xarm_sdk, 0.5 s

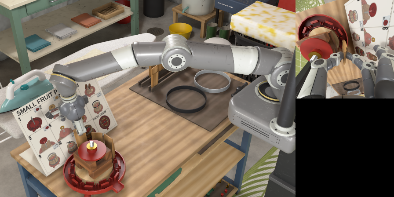R 597 523 197, 5 -14 -99, 96 -27 8, 2, tips 0 -14 176, 30 94 177, 0 12 178, -30 95 176. Base. Camera -435 1197 1266, 55 -57 -61, -72 -69 0
arm.set_servo_cartesian([596.8, 522.9, 196.6, 175.1, 6.7, 73.4])
arm.set_gripper_position(11)
arm.move_thumb(0.0, -13.7, 175.6)
arm.move_index(30.3, 94.2, 176.5)
arm.move_middle(0.0, 11.7, 178.0)
arm.move_ring(-30.3, 94.9, 175.9)
base.move(0.0, 0.0, 0.0)

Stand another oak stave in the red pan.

arm.set_servo_cartesian([587.5, 523.4, 189.1, 175.3, 7.1, 73.5])
arm.set_gripper_position(0)
arm.move_thumb(0.0, -2.2, 170.4)
arm.move_index(30.3, 94.9, 176.1)
arm.move_middle(0.0, -8.9, 168.8)
arm.move_ring(-30.3, 95.6, 175.9)
